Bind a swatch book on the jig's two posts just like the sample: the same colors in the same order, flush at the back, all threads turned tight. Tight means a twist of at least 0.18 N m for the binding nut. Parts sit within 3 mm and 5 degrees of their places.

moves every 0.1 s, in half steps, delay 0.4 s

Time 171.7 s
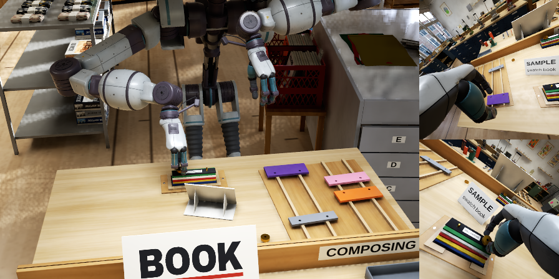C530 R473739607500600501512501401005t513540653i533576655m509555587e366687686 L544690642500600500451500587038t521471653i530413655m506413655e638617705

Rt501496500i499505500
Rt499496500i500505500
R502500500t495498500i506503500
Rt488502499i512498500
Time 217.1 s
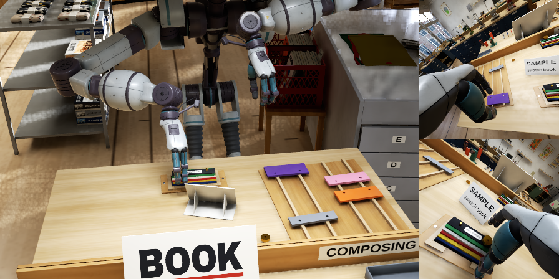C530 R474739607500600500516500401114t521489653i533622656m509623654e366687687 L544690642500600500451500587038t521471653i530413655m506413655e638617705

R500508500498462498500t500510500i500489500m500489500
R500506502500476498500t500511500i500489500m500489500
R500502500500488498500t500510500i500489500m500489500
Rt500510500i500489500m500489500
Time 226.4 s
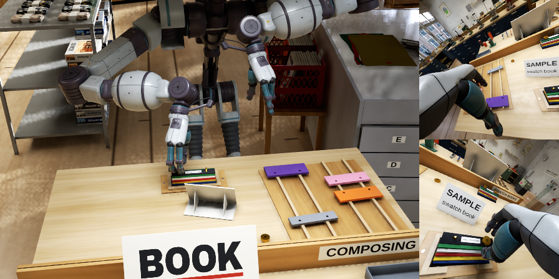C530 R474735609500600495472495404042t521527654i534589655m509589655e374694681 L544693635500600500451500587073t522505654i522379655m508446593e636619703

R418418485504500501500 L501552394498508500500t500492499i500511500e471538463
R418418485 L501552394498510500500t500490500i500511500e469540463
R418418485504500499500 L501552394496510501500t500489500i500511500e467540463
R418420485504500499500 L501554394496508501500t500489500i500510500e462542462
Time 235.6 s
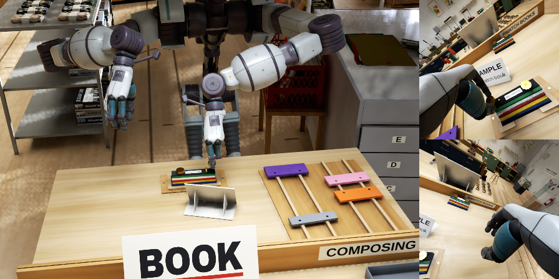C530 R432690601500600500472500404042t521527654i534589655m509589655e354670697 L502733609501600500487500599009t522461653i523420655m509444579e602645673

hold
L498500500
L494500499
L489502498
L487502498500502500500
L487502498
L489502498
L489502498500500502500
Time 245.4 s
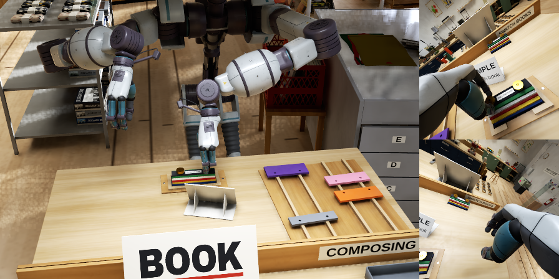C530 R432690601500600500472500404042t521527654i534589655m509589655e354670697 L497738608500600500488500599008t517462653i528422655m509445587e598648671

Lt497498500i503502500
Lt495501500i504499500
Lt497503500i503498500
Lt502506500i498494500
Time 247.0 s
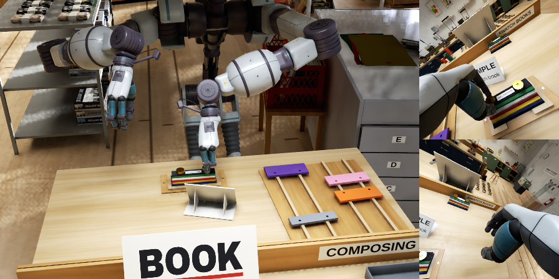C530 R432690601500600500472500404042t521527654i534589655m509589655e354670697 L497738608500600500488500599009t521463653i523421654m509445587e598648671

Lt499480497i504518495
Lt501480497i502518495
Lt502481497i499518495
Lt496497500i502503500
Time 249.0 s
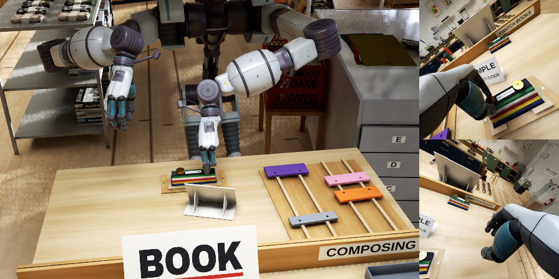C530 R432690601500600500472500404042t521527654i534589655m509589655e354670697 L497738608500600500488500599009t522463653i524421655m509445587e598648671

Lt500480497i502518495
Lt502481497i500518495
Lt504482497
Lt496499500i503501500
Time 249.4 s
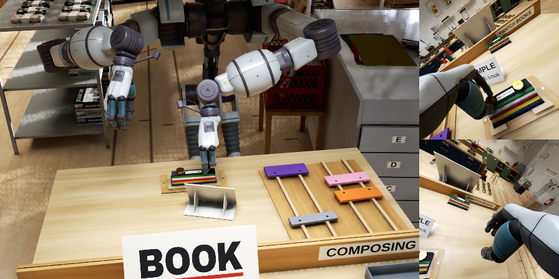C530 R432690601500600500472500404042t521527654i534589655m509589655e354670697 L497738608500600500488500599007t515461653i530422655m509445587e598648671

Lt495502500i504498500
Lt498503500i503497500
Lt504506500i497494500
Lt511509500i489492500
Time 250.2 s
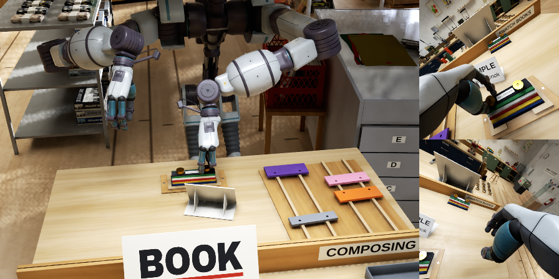C530 R432690601500600500472500404042t521527654i534589655m509589655e354670697 L497738608500600500488500599003t505458653i540424655m509445587e598648671

Lt502483496i501517496
Lt499484496i502516496
Lt498484496
Lt497484496i504516495
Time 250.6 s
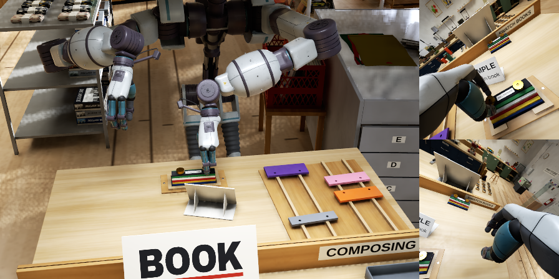C530 R432690601500600500472500404042t521527654i534589655m509589655e354670697 L497738608500600500488500599013t521465653i524418655m509445587e598648671

Lt497483496i505516495
Lt497482496i506517495
Lt498481496i505517495
Lt499480497i503518495
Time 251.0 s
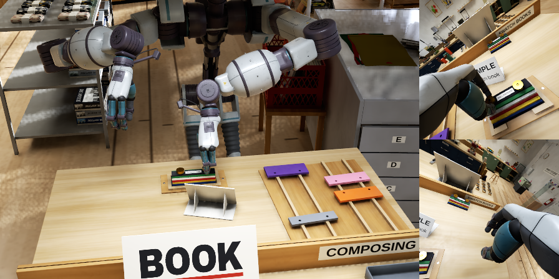C530 R432690601500600500472500404042t521527654i534589655m509589655e354670697 L497738608500600500488500599009t521463653i524421655m509445587e598648671

Lt501480497i501518495
hold
Lt497497500i503502500
Lt496501500i504499500
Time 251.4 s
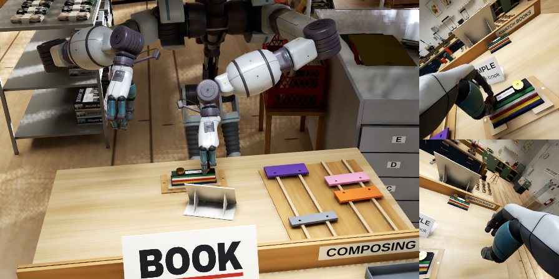C530 R432690601500600500472500404042t521527654i534589655m509589655e354670697 L497738608500600500488500599006t513461653i532423655m509445587e598648671

Lt496502500i503498500
L500502500t501505500i499495500
Lt508508500i492492500
Lt515509500i486492500
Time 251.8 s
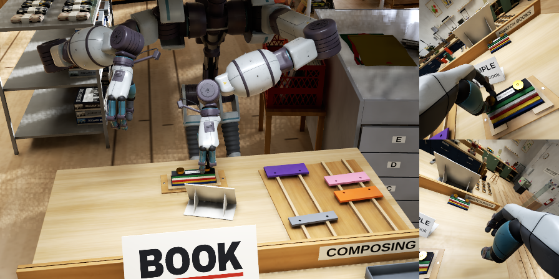C530 R432690601500600500472500404042t521527654i534589655m509589655e354670697 L497738608500600500488500599000t507456653i538427655m509445587e598648671

Lt515507500i485494500
Lt511500499i491501499
Lt506491498i497510498
Lt503484497i501516497
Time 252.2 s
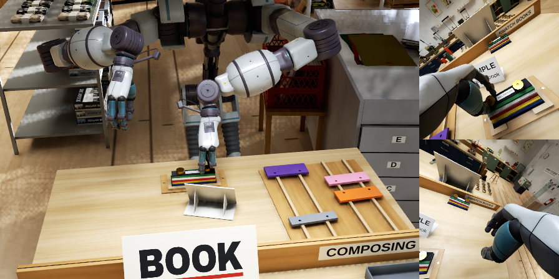C530 R432690601500600500472500404042t521527654i534589655m509589655e354670697 L497739608500600500488500599006t507460653i538422655m509445587e598648671

Lt499484496i502516496
Lt498484496
Lt498484496i504515495
Lt497483496i504516495
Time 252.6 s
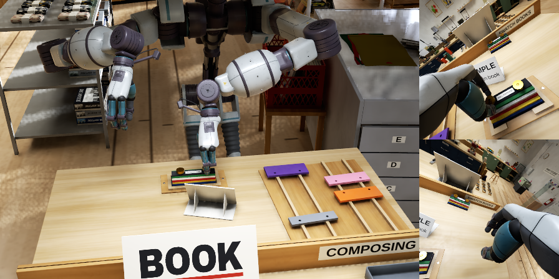C530 R432690601500600500472500404042t521527654i534589655m509589655e354670697 L497738608500600500488500599011t522464653i524420654m509445587e598648671

Lt497482496i505516495
Lt497481496i504517495
Lt499480497i504518496
Lt500480497i502518495
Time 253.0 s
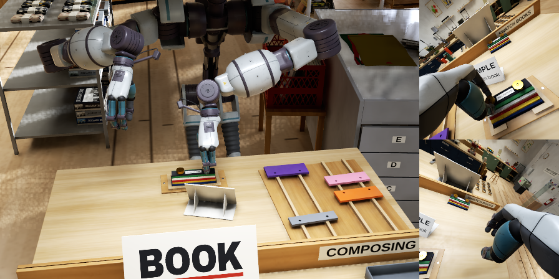C530 R432690601500600500472500404042t521527654i534589655m509589655e354670697 L497738608500600500488500599009t520462653i525422654m509445587e598648671

Li500518495
Lt497496500i503504500
Lt496500500i504501500
Lt496501500i505499499
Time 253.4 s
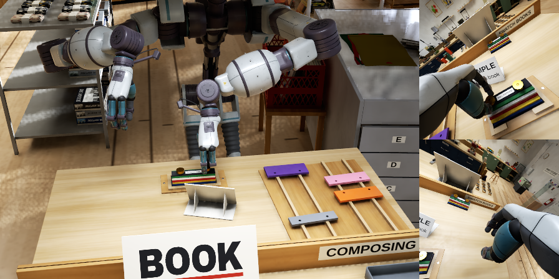C530 R432690601500600500472500404042t521527654i534589655m509589655e354670697 L497738608500600500488500599005t511459653i533424655m509445587e598648671

Lt499503500i501497499
Lt506507500i495493500
Lt513509500i488491500
Lt516508500i484493500
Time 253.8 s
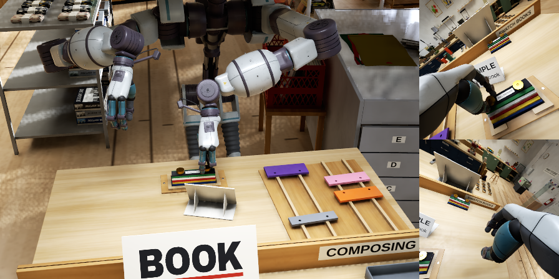C530 R432690601500600500472500404042t521527654i534589655m509589655e354670697 L497738608500600500488500599000t505456653i539427655m509445587e598648671

Lt512503499i488498499
Lt507495499i494506499
Lt504487497i500514497
Lt503483497i502516497
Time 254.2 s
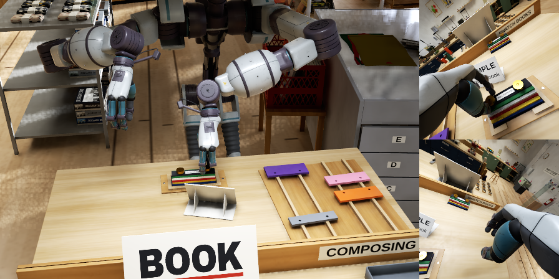C530 R432690601500600500472500404042t521527654i534589655m509589655e354670697 L497739608500600500488500599009t510462653i535421655m509445587e598648671

Lt499484496i502516496
Lt498484496i503515496
Lt497484496i504516496
Lt497483496i505516495
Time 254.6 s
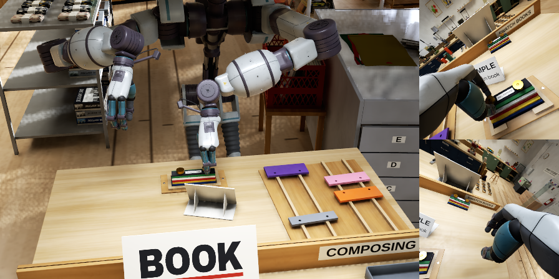C530 R432690601500600500472500404042t521527654i534589655m509589655e354670697 L497738608500600500488500599010t521463653i524421654m509445587e598648671

Lt498482496i505517495
Lt498481496i504517495
Lt500480497i503518495
Lt501480497i501518495
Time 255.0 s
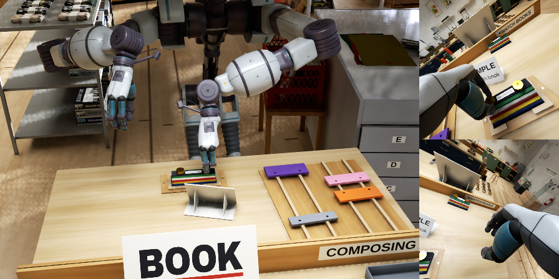C530 R432690601500600500472500404042t521527654i534589655m509589655e354670697 L497738608500600500488500599009t519462653i525422655m509445587e598648671

hold
Lt496498500i503502500
Lt496501500i505499500
Lt497503500i504498500
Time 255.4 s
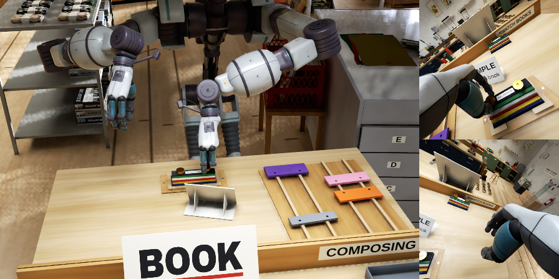C530 R432690601500600500472500404042t521527654i534589655m509589655e354670697 L497738608500600500488500599004t511459653i534424655m509445587e598648671

Lt502506500i498495500
Lt510509500i490492500
L500500500t516509500i485492500
Lt515505500i486495500
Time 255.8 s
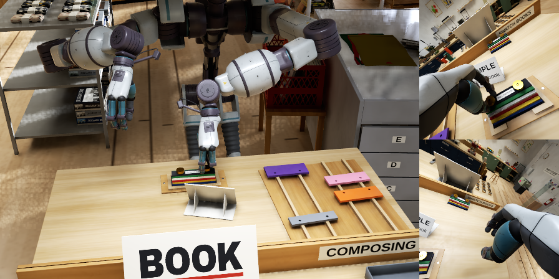C530 R432690601500600500472500404042t521527654i534589655m509589655e354670697 L497738608500600500488500599000t505456653i540427655m509445587e598648671

Lt509498499i492502499
Lt505489498i498511498
Lt502484496i501517496
Lt499484496i502516496
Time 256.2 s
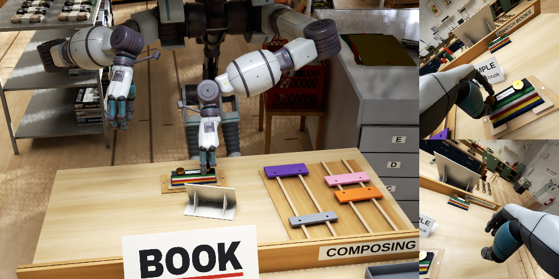C530 R432690601500600500472500404042t521527654i534589655m509589655e354670697 L497739608500600500488500599012t513464653i532419655m509445587e598648671

Lt498484496
Lt498484496i504515495
Lt497483496i505516495
Lt497482496i505517495
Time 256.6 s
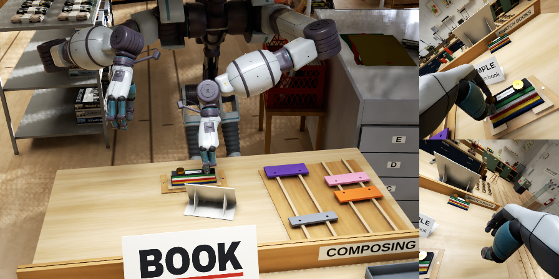C530 R432690601500600500472500404042t521527654i534589655m509589655e354670697 L497739608500600500488500599010t522463653i524421654m509445587e598648671

Lt498481496i505517495
Lt499480497i503518496
Lt501480497i502518495
Li499518495
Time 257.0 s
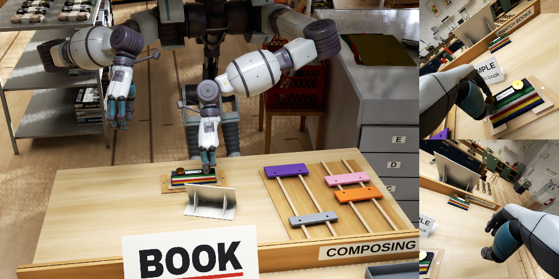C530 R432690601500600500472500404042t521527654i534589655m509589655e354670697 L497739608500600500488500599009t518462653i527422654m509445587e598648671

Lt496496499i503503499
Lt495500500i504500500
Lt495501500i504499500
Lt500504500i500496500
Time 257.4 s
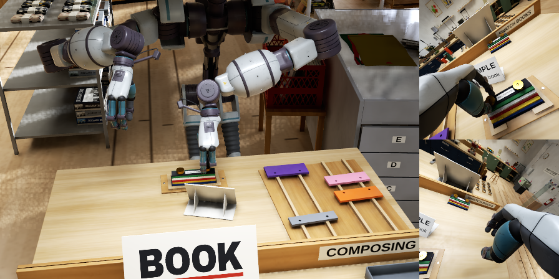C530 R432690601500600500472500404042t521527654i534589655m509589655e354670697 L497738608500600500488500599003t509458653i535425655m509445587e598648671

Lt507508500i493492500
Lt515509500i487491500
Lt516508500i485493500
Lt512502499i490500499
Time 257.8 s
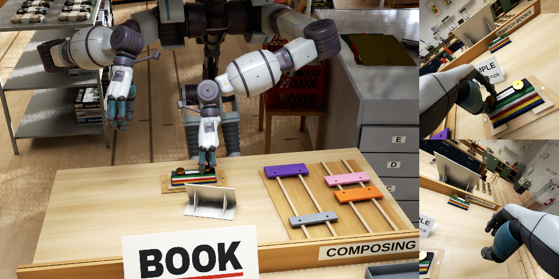C530 R432690601500600500472500404042t521527654i534589655m509589655e354670697 L497739608500600500488500599000t504456653i541427655m509445587e598648671

Lt506493498i496508498
Lt503485497i500515497
Lt502483497i501516497
Lt498484497i502515496
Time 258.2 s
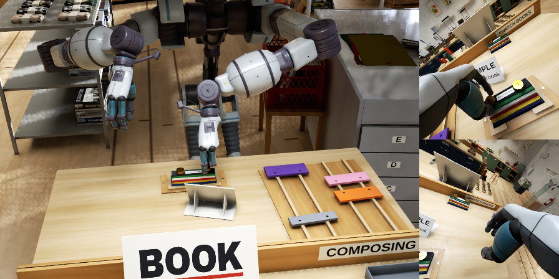C530 R432690601500600500472500404042t521527654i534589655m509589655e354670697 L497739608500600500488500599014t517465653i529417655m509445587e598648671

Li504515495
Lt497484496i505516495
Lt497483496i505516495
Lt497481496i504517495
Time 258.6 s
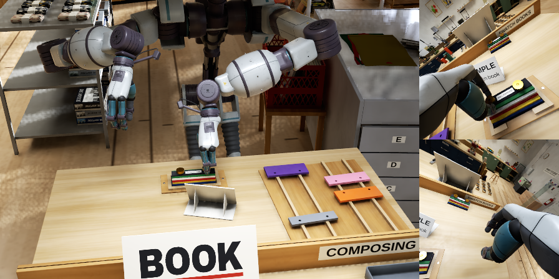C530 R432690601500600500472500404042t521527654i534589655m509589655e354670697 L497739608500600500488500599009t522463653i524421654m509445587e598648671

Lt498481496i504518495
Lt500480496
Lt502481497i501518495
Lt504482497i498517495
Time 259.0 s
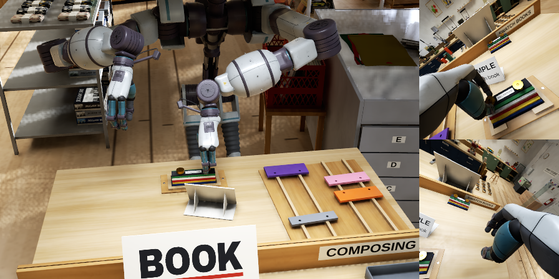C530 R432690601500600500472500404042t521527654i534589655m509589655e354670697 L497738608500600500488500599008t517462653i528422655m509445587e598648671

Lt496499500i504502500
Lt495501500i504498500
Lt497503500i502497500
L500502500t504507500i497493500
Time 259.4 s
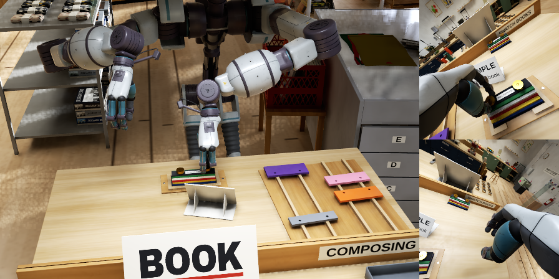C530 R432690601500600500472500404042t521527654i534589655m509589655e354670697 L497738608500600500488500599001t509457653i536426655m509445587e598648671

Lt511509500i489491500
Lt516509500i485492500
Lt514504500i487497500
Lt509496499i493505499
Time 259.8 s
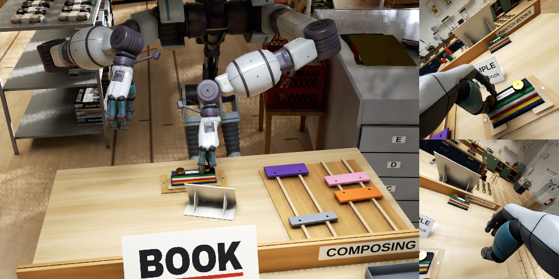C530 R432690601500600500472500404042t521527654i534589655m509589655e354670697 L497739608500600500488500599001t503457653i541426655m509445587e598648671

Lt504487497i498513497
Lt502483496i501517496
Lt499484496i503516496
Lt498484496
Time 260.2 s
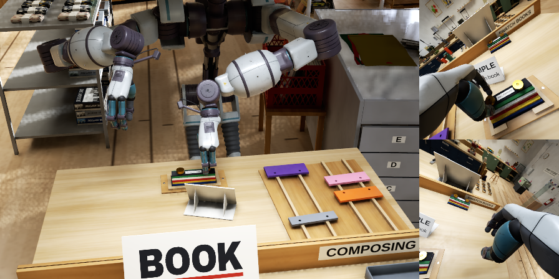C530 R432690601500600500472500404042t521527654i534589655m509589655e354670697 L497739608500600500488500599015t519466653i526417655m509445587e598648671

Lt497484496i504516495
Lt497483496i504516495
Lt497482496i505517495
Lt498481496i505517495
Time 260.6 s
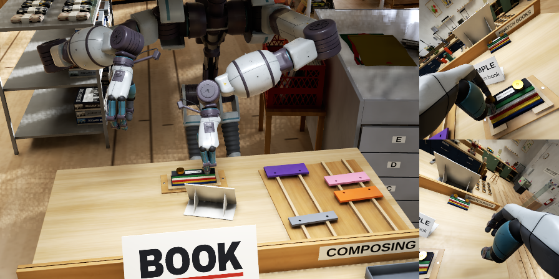C530 R432690601500600500472500404042t521527654i534589655m509589655e354670697 L497739608500600500488500599009t521463653i524421654m509445587e598648671

Lt499480497i504518495
Lt501480497i502518495
Li499518495
Lt497498500i503503500
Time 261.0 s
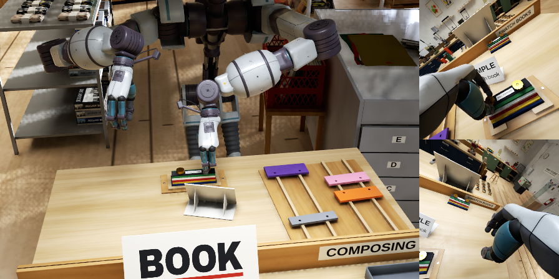C530 R432690601500600500472500404042t521527654i534589655m509589655e354670697 L497739608500600500488500599008t516461653i529422655m509445587e598648671

Lt496501500i504499500
Lt496502500i503498500
Lt501505500i499495500
Lt508508500i492492500
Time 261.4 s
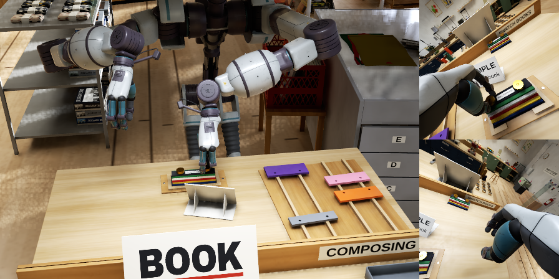C530 R433690601500600500472500404042t521527654i534589655m509589655e354670697 L497739608500600500488500599000t508456653i538427655m509445587e598648671

Lt515509500i486491500
Lt515507500i485494500
Lt510500499i490501499
Lt506491498i497510498
